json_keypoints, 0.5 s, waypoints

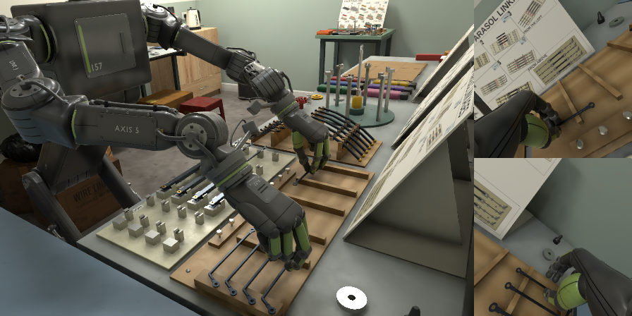R 732 -232 45, 8 0 -100, 100 1 8, 17, tips 15 31 125, 24 63 126, 6 62 126, -10 40 66, -22 39 60. L 634 106 23, 9 0 -100, -100 0 -9, 0, tips 15 -39 124, 24 -53 126, 6 -54 125, -10 -40 63, -21 -39 57. Base. Camera 934 -618 420, -52 74 -43, 83 56 -6
{"right": {"points": [722.2, -232.5, 165.0, 714.0, -232.1, 43.9, 750.5, -231.8, 46.9], "thumb": [14.9, 30.9, 124.6], "index": [24.1, 62.6, 125.5], "middle": [5.9, 62.5, 125.7], "ring": [-9.9, 40.1, 66.3], "little": [-21.6, 38.7, 59.6]}, "left": {"points": [623.7, 105.9, 142.4, 624.3, 105.8, 22.0, 644.2, 105.9, 23.8], "thumb": [15.2, -38.8, 124.0], "index": [23.6, -53.0, 125.8], "middle": [6.2, -54.0, 125.3], "ring": [-9.8, -40.4, 63.5], "little": [-21.2, -39.1, 57.3]}, "base": [0.0, 0.0, 0.000]}

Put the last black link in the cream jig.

{"right": {"points": [722.0, -232.5, 165.2, 713.7, -232.0, 44.1, 750.5, -231.7, 47.2], "thumb": [15.0, 30.6, 124.6], "middle": [5.9, 62.0, 125.8], "ring": [-10.0, 40.3, 65.5], "little": [-21.4, 38.7, 59.7]}, "left": {"points": [611.7, 104.8, 167.5, 612.3, 104.7, 47.1, 632.2, 104.7, 48.9], "thumb": [16.8, -49.8, 120.0], "index": [21.7, -45.1, 122.7], "middle": [5.5, -47.0, 122.3], "ring": [-9.7, -40.3, 59.2], "little": [-20.7, -39.2, 53.3]}}
